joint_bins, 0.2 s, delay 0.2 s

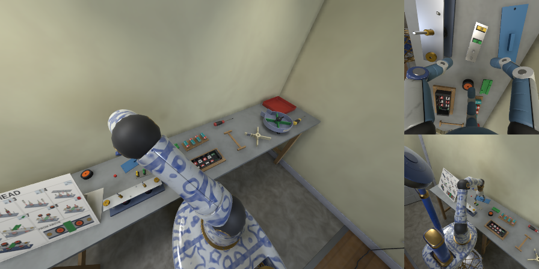R joints -41 39 -27 93 23 53 24, 524 196 166, 0 3 -100, 95 -32 -1, 80, tips 0 -48 147, 41 24 147, -42 24 147. Torso joints 580. Base. Camera 10 113 804, 59 -32 -74, -48 -88 0

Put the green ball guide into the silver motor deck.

143 137 120 115 137 137 150 144 128 128 128 128 128 128 128 128 128 128 128 128 128
